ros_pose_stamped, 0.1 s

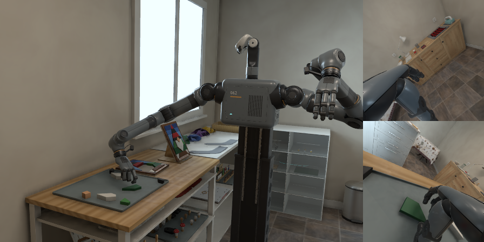R 446 -502 43, 0 0 -100, 45 89 0, 29, tips 17 15 108, 27 78 109, 6 44 75, -13 40 66. L 480 371 476, 0 0 -100, -100 0 0, 96, tips 17 13 122, 29 -106 123, 6 -107 125, -18 -107 121. Base. Camera 1663 438 603, -87 -46 -15, -47 88 3
right_pose: {position: {x: 0.4464, y: -0.5020, z: 0.0428}, orientation: {x: -0.229, y: -0.973, z: 0.000, w: 0.002}}
right_gripper: {position: 0.0293}
right_thumb: {thumb_x: 0.0170, thumb_y: 0.0150, thumb_z: 0.1078}
right_index: {index_x: 0.0268, index_y: 0.0777, index_z: 0.1092}
right_middle: {middle_x: 0.0056, middle_y: 0.0438, middle_z: 0.0748}
right_ring: {ring_x: -0.0131, ring_y: 0.0401, ring_z: 0.0662}
left_pose: {position: {x: 0.4796, y: 0.3706, z: 0.4764}, orientation: {x: 0.707, y: -0.707, z: 0.000, w: 0.000}}
left_gripper: {position: 0.0960}
left_thumb: {thumb_x: 0.0169, thumb_y: 0.0127, thumb_z: 0.1219}
left_index: {index_x: 0.0291, index_y: -0.1060, index_z: 0.1235}
left_middle: {middle_x: 0.0056, middle_y: -0.1069, middle_z: 0.1246}
left_ring: {ring_x: -0.0180, ring_y: -0.1070, ring_z: 0.1210}
base: {forward: 0.0000, left: 0.0000, turn_left: 0.000}

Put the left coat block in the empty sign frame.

right_pose: {position: {x: 0.4410, y: -0.4875, z: 0.0317}, orientation: {x: -0.225, y: -0.974, z: 0.000, w: 0.002}}
right_gripper: {position: 0.0295}
right_thumb: {thumb_x: 0.0169, thumb_y: 0.0150, thumb_z: 0.1076}
right_index: {index_x: 0.0262, index_y: 0.0778, index_z: 0.1091}
right_middle: {middle_x: 0.0056, middle_y: 0.0439, middle_z: 0.0741}
right_ring: {ring_x: -0.0133, ring_y: 0.0401, ring_z: 0.0655}
left_pose: {position: {x: 0.4795, y: 0.3707, z: 0.4764}, orientation: {x: 0.707, y: -0.707, z: 0.000, w: 0.000}}
